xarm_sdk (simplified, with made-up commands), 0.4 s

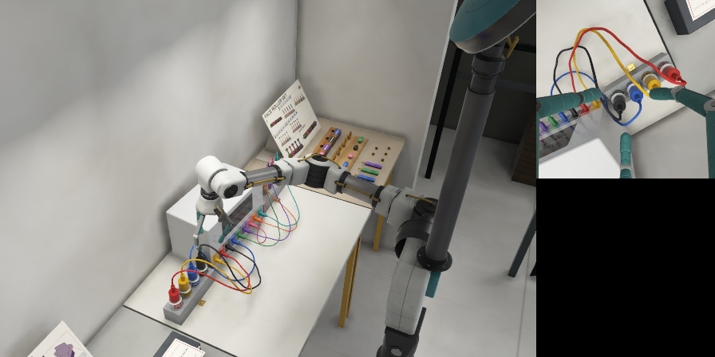R 672 26 1159, 12 3 -99, 87 48 12, 71, tips 0 -42 199, 36 21 200, -36 21 199. Base. Camera -35 992 2341, 35 -70 -62, -90 -45 0
arm.set_servo_cartesian([672.0, 25.9, 1159.0, 173.1, 2.0, 118.7])
arm.set_gripper_position(345)
arm.move_thumb(0.0, -42.1, 199.4)
arm.move_index(36.0, 20.9, 199.8)
arm.move_middle(-36.2, 21.0, 199.4)
base.move(0.0, 0.0, 0.0)

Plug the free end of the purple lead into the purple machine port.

arm.set_servo_cartesian([582.9, 9.9, 1165.5, 166.4, 4.8, 124.2])
arm.set_gripper_position(349)
arm.move_thumb(0.0, -42.8, 199.4)
arm.move_index(36.5, 21.1, 199.9)
arm.move_middle(-36.7, 21.3, 199.4)
base.move(-0.1, 0.1, 0.0)
